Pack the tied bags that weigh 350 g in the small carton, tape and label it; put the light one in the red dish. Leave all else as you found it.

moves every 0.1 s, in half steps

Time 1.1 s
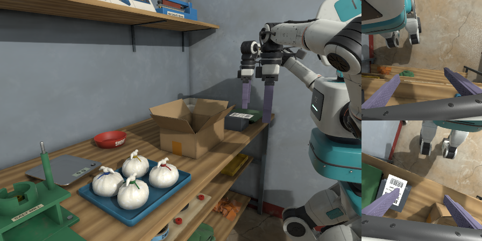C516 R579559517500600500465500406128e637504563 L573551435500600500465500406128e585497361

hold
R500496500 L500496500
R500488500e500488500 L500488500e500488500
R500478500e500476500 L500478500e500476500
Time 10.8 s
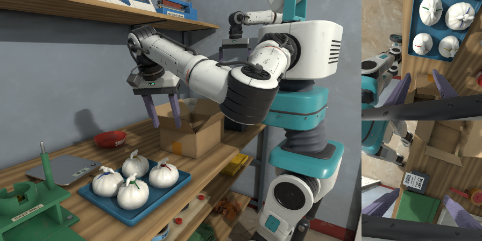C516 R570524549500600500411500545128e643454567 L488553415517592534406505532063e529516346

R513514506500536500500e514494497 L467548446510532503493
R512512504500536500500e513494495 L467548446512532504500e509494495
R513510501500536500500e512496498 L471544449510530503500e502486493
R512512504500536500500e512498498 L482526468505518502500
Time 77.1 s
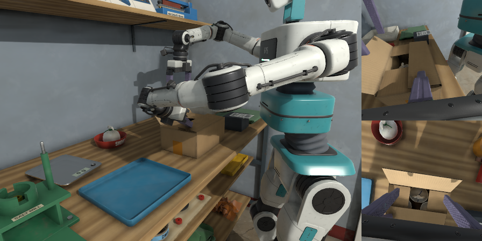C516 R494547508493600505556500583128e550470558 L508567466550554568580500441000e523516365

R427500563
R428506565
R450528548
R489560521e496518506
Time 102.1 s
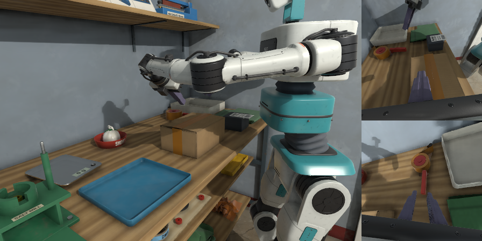C516 R536556578445582515568534565030e648508577 L502549492543564564583500444000e517509389

R501500502
hold
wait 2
L499500498
B500500499
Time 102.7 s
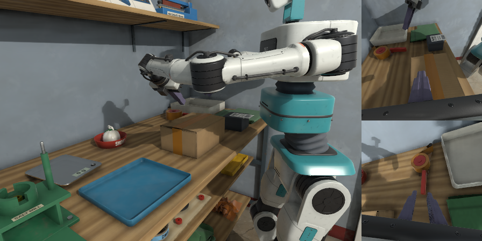C516 R536556579445582515568534565030e648508576 L502549492543564564583500444000e517509389

R497500499 L497500499 B499500498
R496500500 L497500499 B499500497
R493500498 L497500499 B499500496
R490502497500498500500 L496500495 B499500495
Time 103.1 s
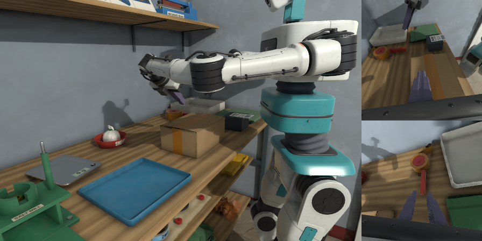C516 R537556579445582516569534564030e648508577 L502549493543564563583500443000e517509390

R490502497 L495500493500498500500 B498500494
R490500495500498500500 L493500494 B498500493
R487498494500498500500 L493500492500498500500 B498500492
R483500494500498500500 L490500491500496500500 B498500491
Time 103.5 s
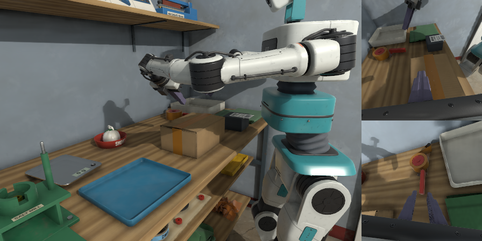C516 R538556580445582516569534564030e649507578 L502549493544564563582500443000e517509390

R480500492500496500500 L490500489 B498500490
R480500492 L491500486500498500500 B497500489
R478500491500496500500 L488500485500496500500 B497500488
R474500488500496500500 L488500485500494500500 B497500487
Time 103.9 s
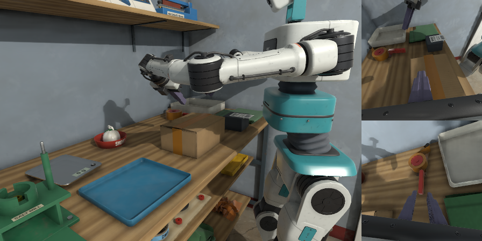C516 R539556580445582517570533564030e650506579 L502549494545564563582500442000e516510391

R472500487500496500500 L486500484 B496500487
R470500488500494500500 L485500482500496500500 B496500486
R468500488500494500500 L486500480500494500500 B496500485
R467500486498494501500 L484500478500494500500 B496500484
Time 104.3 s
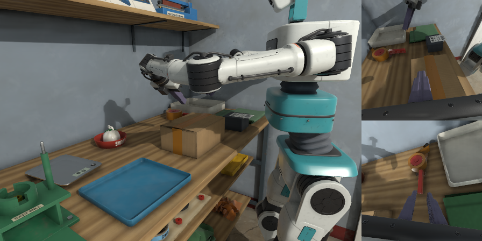C516 R540556581446582517570533563030e650504582 L503549495545564563581500442000e515510391

R465498485498494501500 L482500479500494500500 B495500483
R465498485500494500500 L484500478500494500500 B495500482
R462500484500494500500 L482500475500494500500 B495500482
R458500484500494500500 L480500473500494500500 B495500482
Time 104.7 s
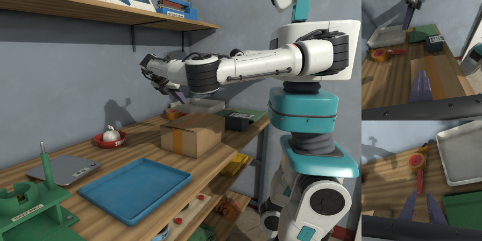C516 R541556581446582517570534562030e651503583 L503549496545564562581500441000e514510391

R458500484501492502500 L480500473500492500500e500492472 B495500481
R458500484501492502500 L480500473500492500500 B495500480
R457500482500492500500 L477500472500492500500 B495500479
R454500481500492500500 L477502472500492500500 B495500479
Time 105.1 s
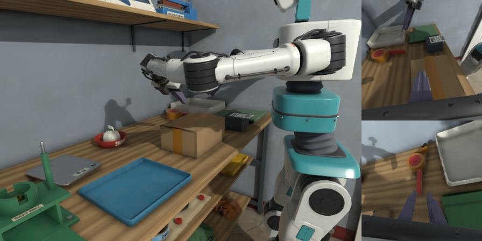C516 R541556582446582517570534562030e652501584 L503549496545564562581500441000e513509391

R453500481500492500500 L476500470500492500500 B494501478
R453500481500492500500 L476500468500492500500 B494501478
R450498480500492500500 L477500468500492500500 B494500478
R448498481501492502500 L476500470500492500500 B494500477
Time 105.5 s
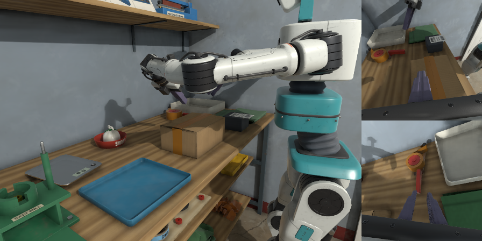C516 R542556582446582517571534562030e652499584 L504549496545564562581500441000e512510390

R448500481501490502500 L474500471498492501500 B494500476
R449500478500490500500e450488508 L476498468500492500500 B494500476
R447500477500490500500e445482507 L475498467500492500500 B494500477
R445498478500492500500 L472500464499490498500 B494500476
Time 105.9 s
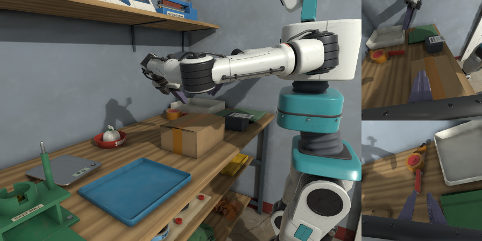C516 R543556582446582517571534562030e653496583 L504549497546564562580500440000e511510391

R445498478500492500500 L472500464500490500500 B493500476
R445500478501490502500 L475500467500492500500 B493500476
R447500477501490502500 L475500467500490500500 B493500476
R445500478500490500500 L472502465500490500500e504492464 B494500475
